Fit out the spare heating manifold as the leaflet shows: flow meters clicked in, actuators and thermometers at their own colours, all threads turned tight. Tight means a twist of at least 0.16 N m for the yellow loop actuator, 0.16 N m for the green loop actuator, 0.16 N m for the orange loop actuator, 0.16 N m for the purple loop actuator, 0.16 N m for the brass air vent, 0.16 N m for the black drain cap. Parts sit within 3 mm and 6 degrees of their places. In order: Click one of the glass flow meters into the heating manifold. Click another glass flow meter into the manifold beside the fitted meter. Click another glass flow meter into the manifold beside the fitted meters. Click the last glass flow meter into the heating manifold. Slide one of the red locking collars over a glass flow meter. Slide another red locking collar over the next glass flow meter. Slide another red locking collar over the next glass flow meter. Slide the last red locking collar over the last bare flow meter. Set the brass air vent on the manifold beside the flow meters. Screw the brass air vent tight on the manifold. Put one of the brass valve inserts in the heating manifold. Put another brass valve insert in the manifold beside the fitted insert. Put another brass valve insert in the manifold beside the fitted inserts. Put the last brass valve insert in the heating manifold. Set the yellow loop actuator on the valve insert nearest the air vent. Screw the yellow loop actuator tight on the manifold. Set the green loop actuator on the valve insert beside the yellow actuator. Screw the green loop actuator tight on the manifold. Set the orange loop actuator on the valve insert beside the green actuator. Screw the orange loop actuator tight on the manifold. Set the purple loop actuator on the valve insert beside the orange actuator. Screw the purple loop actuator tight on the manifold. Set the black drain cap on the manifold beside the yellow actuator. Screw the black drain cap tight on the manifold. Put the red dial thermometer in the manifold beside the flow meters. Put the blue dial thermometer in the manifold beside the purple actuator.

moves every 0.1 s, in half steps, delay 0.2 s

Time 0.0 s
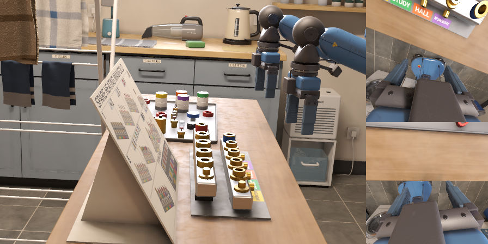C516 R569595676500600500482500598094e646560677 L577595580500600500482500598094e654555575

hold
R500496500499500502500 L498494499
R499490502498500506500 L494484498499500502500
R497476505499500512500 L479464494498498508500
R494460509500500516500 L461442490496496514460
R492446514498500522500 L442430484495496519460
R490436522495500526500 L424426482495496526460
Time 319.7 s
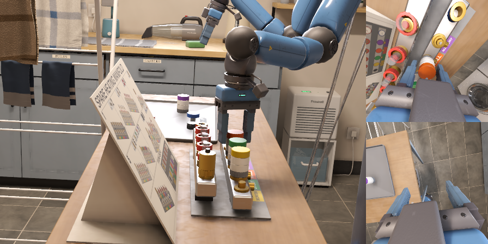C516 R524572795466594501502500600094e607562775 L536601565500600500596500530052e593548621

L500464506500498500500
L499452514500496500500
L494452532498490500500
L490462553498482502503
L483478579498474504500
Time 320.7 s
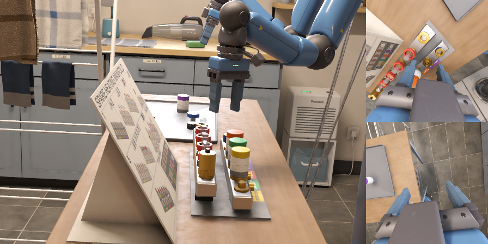C516 R524572795466594501502500600094e607562775 L530588592495600497582506557055e596555633

L479500609504464506500
L477500609504464504500
L477500609506464502500
L479500609508464503500
L479502609508462503500
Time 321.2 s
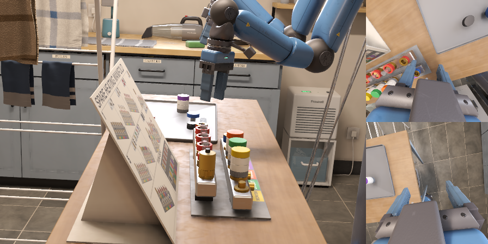C516 R524572795466594501502500600094e607562775 L524588622492600496557508582055e600559646

L479502607506462500500
L479502609506464500500
L477504609506464500500
L479510609506464498500
L479516607506464496500
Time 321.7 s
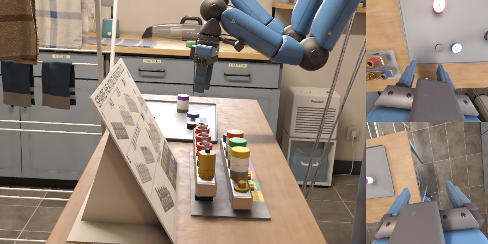C516 R524572795466594501502500600094e607562775 L518589652491600499525504597055e598559656

L479522607506464494500
L481528605505464492500
L481530605503464492500
L479530605500466494500
L479528603500466496500
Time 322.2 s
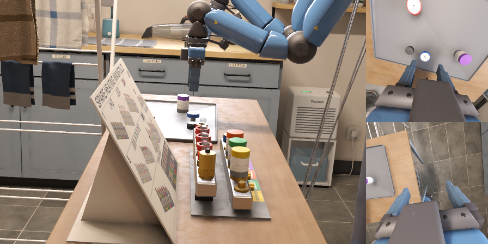C516 R524572795466594501502500600094e607562775 L513595681497600500491500600055e591556665

L481526597500466500500
L484520583502472500500
L486516563502478500500
L489508537502486502500
L497504516
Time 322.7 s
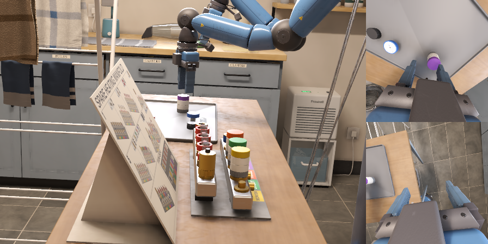C516 R524572795466594501502500600094e607562775 L508602707501600500462501592055e583549677

hold
L500500500500500500500
hold
hold
hold
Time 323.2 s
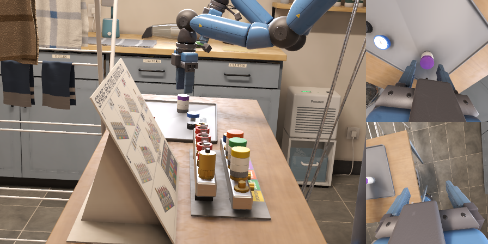C516 R524572795466594501502500600094e607562775 L507603711500600500458500591055e581547680

hold
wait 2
L500502500
L500508500
L498522500
L500534500
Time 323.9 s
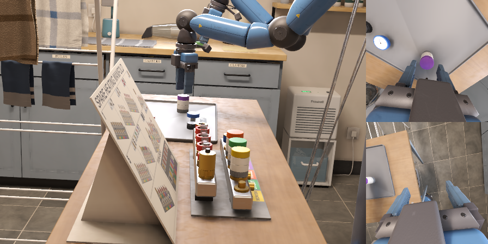C516 R524572795466594501502500600094e607562775 L507604711500600500458500591055e581547680

L500538500
L500536500
L500524500
L500514500
hold
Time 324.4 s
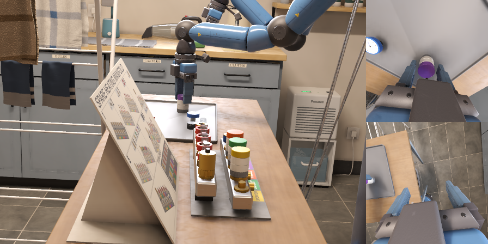C516 R524572795466594501502500600094e607562775 L507613711500600500458500591055e580546680

hold
L502498500500500500460
L502500500500500500460
L500500500500500500460
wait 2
L500500500500500500460
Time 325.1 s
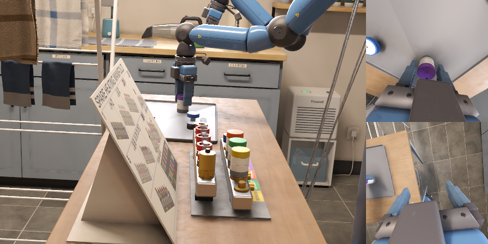C516 R524572795466594501502500600094e607562775 L507614711500600500458500591055e580546680

L500500500500500500490
L500500500500500500490
L500500500500500500490
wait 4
L502490496500498500500
L503478488500496500500
L506458472500490500500
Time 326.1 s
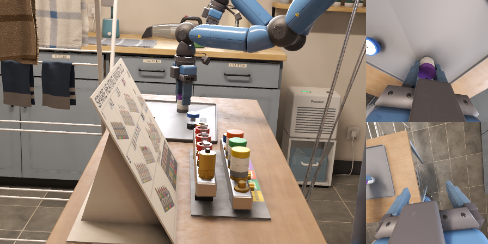C516 R524572795466594501502500600094e607562775 L507614711500600500458500591039e580546680

L511438455502484502500
L514430437502480506500
L515432425503476508500
L516436419503474510500
L518440417503472510500
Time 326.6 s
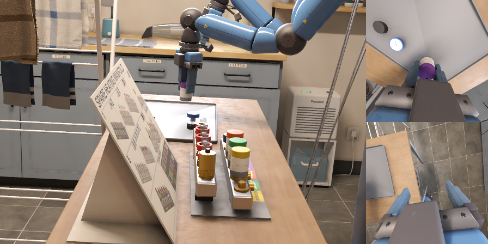C516 R524572795466594500502500600094e607562775 L509600699496600501446497584039e585551675

L518446415501470508500
L518454409502470506500
L519472403502468506500
L521490399502466504500
L523496397500466502500
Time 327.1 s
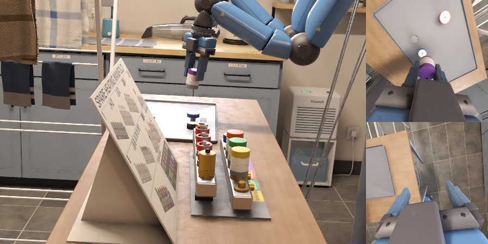C516 R524572795466594500502500600094e607562775 L514585675487599502426489566039e594557665

L523498397500468502500
L523500397500468502500
L523500397500466502500
L525500399500466500500
L525500399500466500500
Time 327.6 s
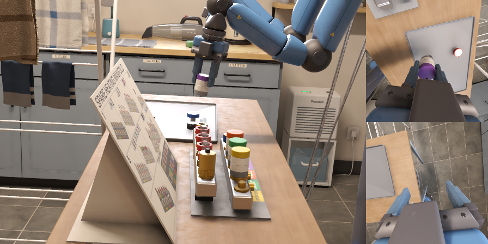C516 R524572795466594501502500600094e607562775 L520584647484599499409486540039e601560656

L523498397500466500500
L523498397500466500500
L523498399500468500500
L523500399500468498500
L525502399502466496500
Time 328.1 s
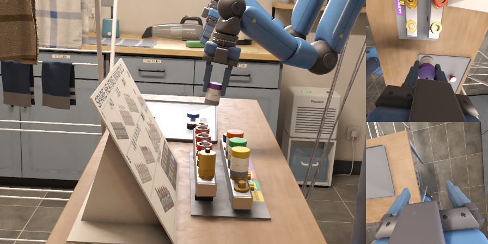C516 R524572795466594501502500600094e607562775 L527585619485599495401486508039e603561648

L525504401502468496500
L524516405505470492500
L524526411507470488500
L521532429509476487500
L515532449507482488500
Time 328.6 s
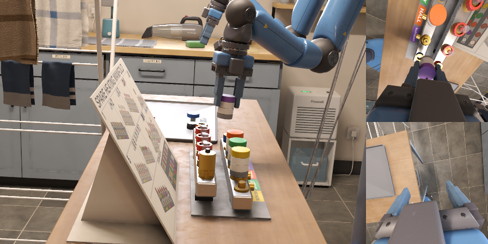C516 R524572795466594501502500600094e607562775 L533587592492600495403492478039e600558638

L510524471504488494500
L505510488502496498500
L502502496
hold
hold
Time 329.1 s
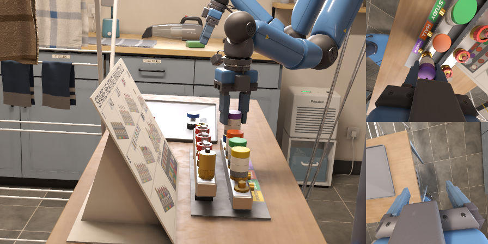C516 R524572795466594501502500600094e607562775 L536594582500600500406500466039e597554630

hold
hold
hold
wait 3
L500508500
L502516500
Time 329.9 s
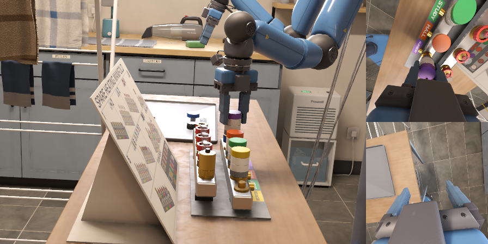C516 R524572795466594501502500600094e607562775 L536594582500600500406500466039e597554630

L502518500
L500516500
L500512502
L500508502
L502508500
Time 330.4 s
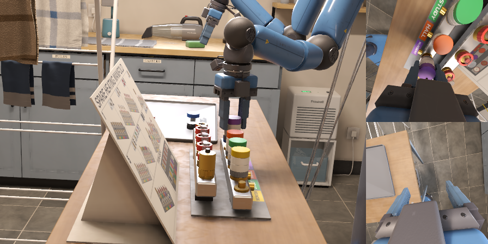C516 R524572795466594501502500600094e607562775 L536598581500600500406500466039e598554630

L502510500
L502514500
L500516500
hold
hold
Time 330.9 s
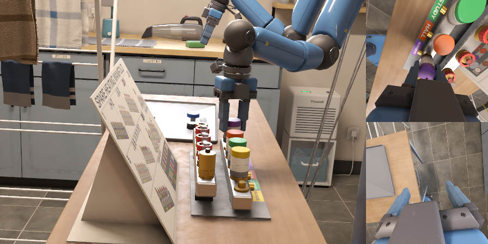C516 R524572795466594500502500600094e607562775 L536599582499600499406499466039e598554631

hold
L502508500
L502502500
L502500500
hold
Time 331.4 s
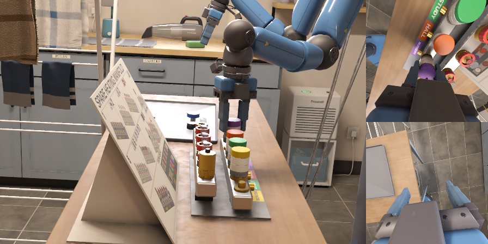C516 R524572795466594501502500600094e607562775 L536599582499600499406499466039e598555631

L504502500
L504504500
L502510500
L500512500
hold
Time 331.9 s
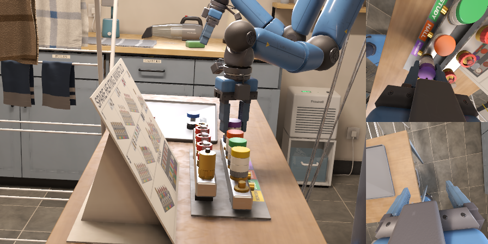C516 R524572795466594501502500600094e607562775 L537599582499600500406499466039e598555631

hold
hold
L502502500500546498500
L502502500500592498500
L502502500500608500500
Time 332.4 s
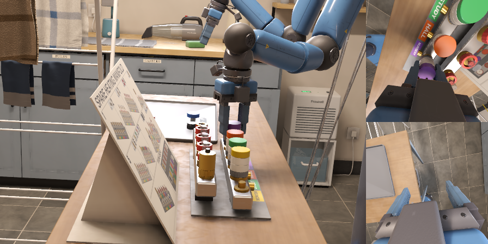C516 R524572795466594501502500600094e607562775 L536601582499600500405499470039e598555631

L502502500500610498500
L502502500500610498500
L502502500500610500500
L502502500500610498500
L502502500500610498500
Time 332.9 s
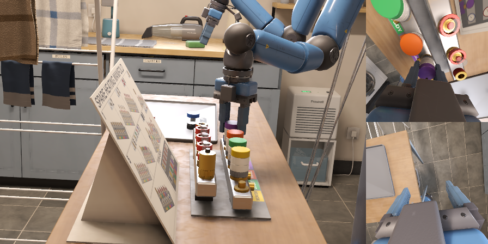C516 R524572795466594501502500600094e607562775 L536601582499600500424499566039e598555631

L502502500500612500500
L502502500500610500500
L502502500500610500500
L502502500500610500500
L502500500500610500500
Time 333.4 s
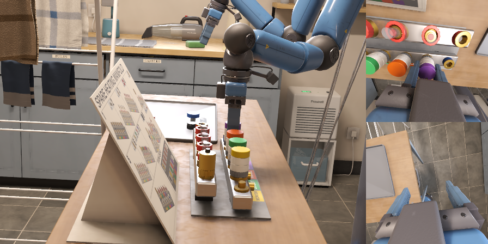C516 R524572795466594501502500600094e607562775 L536601582500600500518500598039e598555631

L502500502500612500500
L502500502500612500500
L502500500500610500500
L502500500500610500500
L502500500500610500500
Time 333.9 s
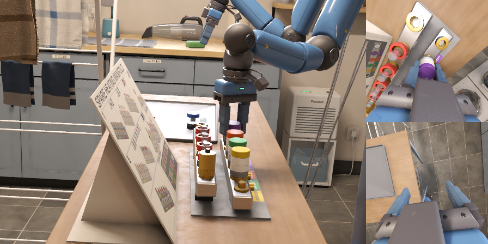C516 R524572795466594501502500600094e607562775 L536601582500600500594500533039e598555631

L502500500500610500500
L502500502500602500500
L502500502500562500500
L502500502500522500500
hold
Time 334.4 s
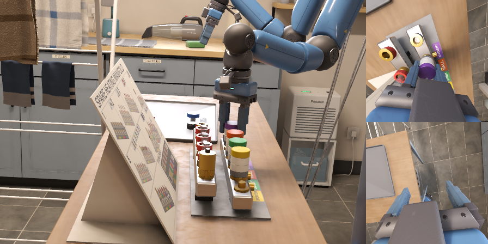C516 R524572795466594501502500600094e607562775 L536601582500600500581500441039e598555631

hold
L502500500500500500510
hold
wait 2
L502500502500498500500
hold
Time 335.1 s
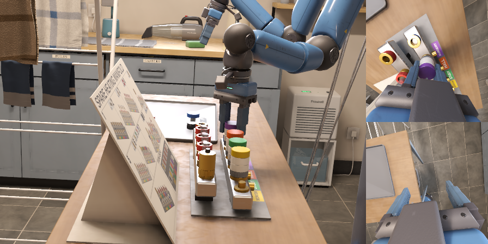C516 R524572795466594501502500600094e607562775 L536601582500600500578500437039e598555631

L500498500500492500500
L498500500500454500500
L498500500500412500500
L500500500500394500500
L502498500500392500500
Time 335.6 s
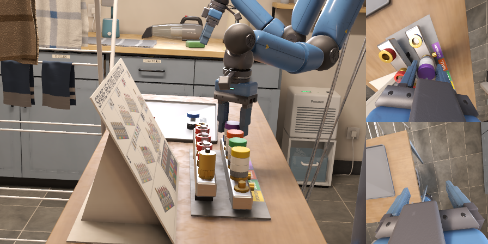C516 R524572795466594501502500600094e607562775 L537601582500600500587500450049e598555631

L502498500500390500500
L500500500500390500500
L500500500500392500500
L500500500498392500500
L500500500500390500500
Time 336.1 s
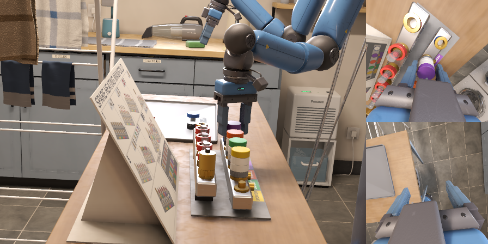C516 R524572795466594501502500600094e607562775 L537601582500600500588500548049e598555631

L500498500500390500500
L500498498500390500500
L500500500500392500500
L500500500500392500500
L500500500500390500500
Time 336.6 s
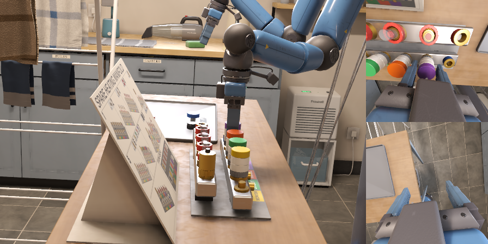C516 R524572795466594501502500600094e607562775 L537601582500600500502500600049e598555631

L500500500500390500500
L502500500500392500500
L502498500500392500500
L500498500500390500500
L500500500500390500500
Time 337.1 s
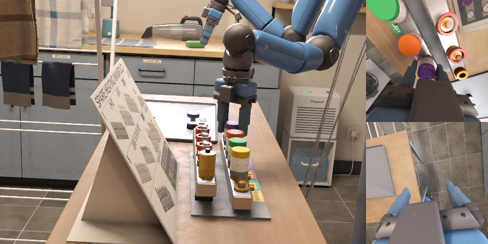C516 R524572795466594501502500600094e607562775 L537601582500600500415500553049e598555631

L500500500500392500500
L500500500498392500500
L500500500498390500500
L502500500500390502500
L502498500500398502500
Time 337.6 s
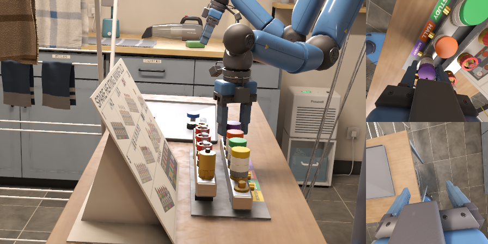C516 R524572795466594501502500600094e607562775 L536601582500600500411500454049e598555631

L500498500500438500500
L500500500500480500500
L500500500
L500500500500500500460
L500498500500500500460
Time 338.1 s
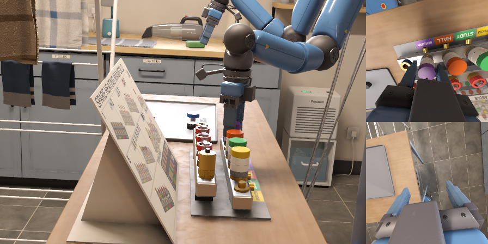C516 R524572795466594501502500600094e607562775 L537601582500600500462500407049e598555631

L500498500500500500460
L500500500500500500460
L500500502500500500490
L500500502500500500490
L500500502500508500490
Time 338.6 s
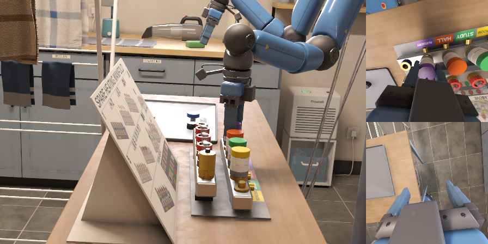C516 R524572795466594501502500600094e607562775 L537601582500600500462500407039e598555631

L500500502500546500500
L500500500500588500500
L500500500500606500500
L500500502500608500500
L500500502500610500500
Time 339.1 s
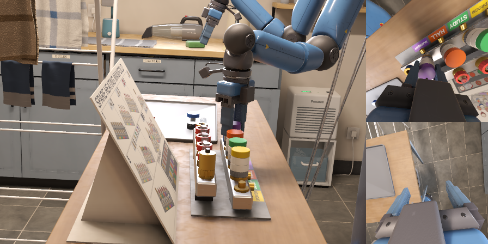C516 R524572795466594501502500600094e607562775 L537601582500600500426500433039e598555631

L502500502500610500500
L502500502500610500500
L502500502500610498500
L502500502500610498500
L502500502500608500500
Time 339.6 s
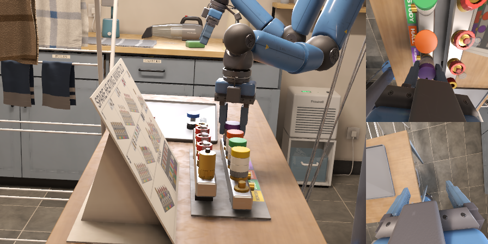C516 R524572795466594501502500600094e607562775 L536601581500600500405500530039e598555631

L502498502500608498500
L502498502500610498500
L502498502500610498500
L502498502500610498500
L502498502500608498500
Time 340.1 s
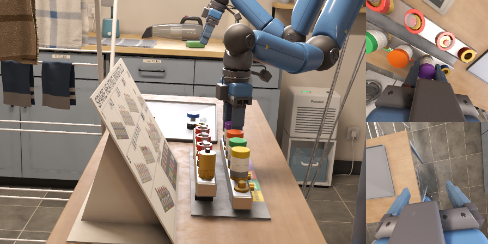C516 R524572795466594501502500600094e607562775 L536601582499600500478500598039e598555631

L502498500500608498500
L502498500500610498500
L502498500500610498500
L502498500500610500500
L502498500500610500500
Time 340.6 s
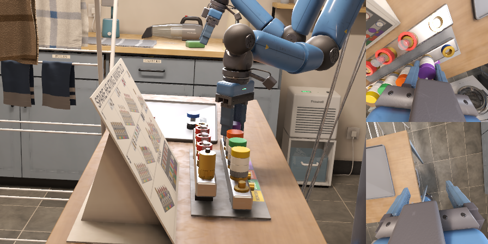C516 R524572795466594501502500600094e607562775 L536601582500600500573500568039e598555631

L502498500500608498500
L502498500500608500500
L502498500500610500500
L502498500500602500500
L502498500500564500500
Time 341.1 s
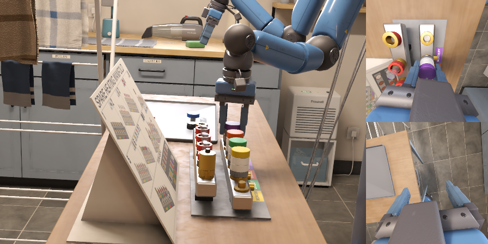C516 R524572795466594501502500600094e607562775 L536601582500600500596500472039e598555631

hold
hold
hold
L500498500500500500510
hold
hold
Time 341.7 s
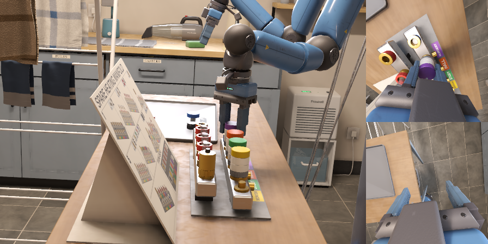C516 R524572795466594501502500600094e607562775 L537601582500600500578500438039e598555631

hold
L500500500500474500500
L500500500500430500500
L502500500500402500500
L502498500500392500500
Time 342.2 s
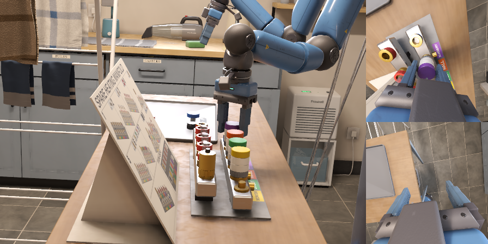C516 R524572795466594501502500600094e607562775 L536601582500600500587500450049e598555631

L500498500500390500500
L500500500500392500500
L500500500500392500500
L500500500500390498500
L500498500500390498500
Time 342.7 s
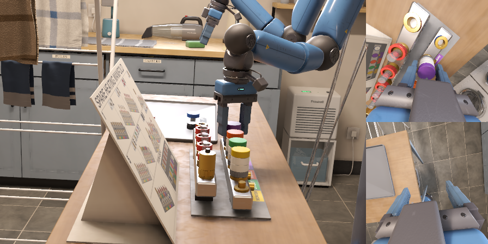C516 R524572795466594501502500600094e607562775 L537601582499600500588500548049e598555631

L500498502500392500500
L500500500498392500500
L502500500498390500500
L500500500500390500500
L500500500500390500500
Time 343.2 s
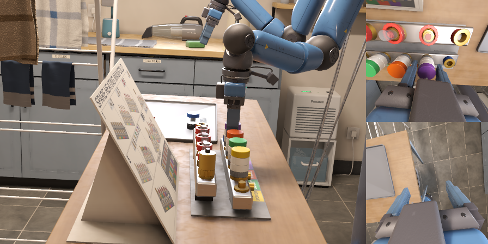C516 R524572795466594501502500600094e607562775 L536601582500600500503500600049e598555631

L500498500500390500500
L502500500500392502500
L502500500500392502500
L500498500500390500500
L500498500500390500500
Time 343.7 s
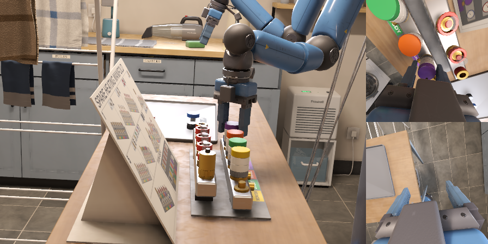C516 R524572795466594501502500600094e607562775 L537601582500600500415500553049e598555631

L500500500500392500500
L500500500500392500500
L500498500500390500500
L500500500500390500500
L500500500498392500500
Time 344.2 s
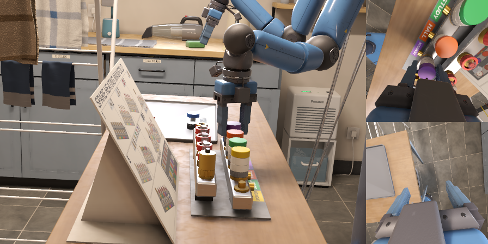C516 R524572795466594501502500600094e607562775 L537601582500600500412500453049e598555631

L500500500498416500500
L500500500500460500500
L502500500500490500500
L502498500
L500498500500500500460
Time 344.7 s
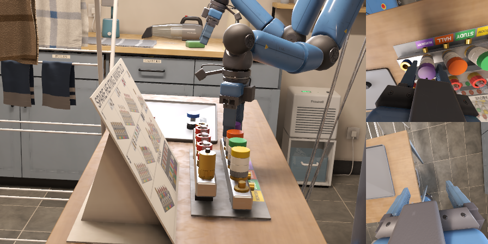C516 R524572795466594501502500600094e607562775 L536601582500600500462500407049e598555631

L500498500500500500460
L500500500500502500460
hold
hold
L502500502500500500461
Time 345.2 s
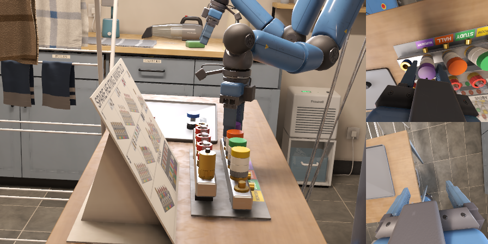C516 R524572795466594501502500600094e607562775 L537601582500600500462500408045e598555631

hold
hold
L500500502500524500500
L500500500500568500500
L502500500502600500500
L502498500502608500500
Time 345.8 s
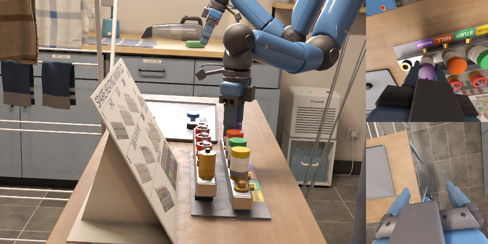C516 R524572795466594501502500600094e607562775 L537601582500600500455500410039e598555631

L502498502502608500500
L502498502502610500500
L502498502502610500500
L502498502502610498500
L502498502502610498500
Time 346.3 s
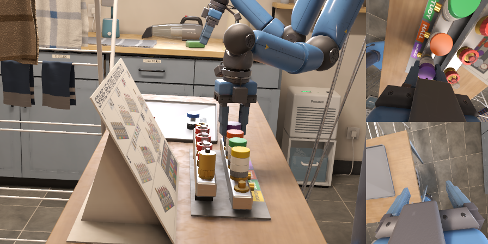C516 R524572795466594501502500600094e607562775 L536601582500600500401500489039e598555631

L502498502502608498500
L502498502500608498500
L502498502500610498500
L502498502500610498500
L502498500500610498500
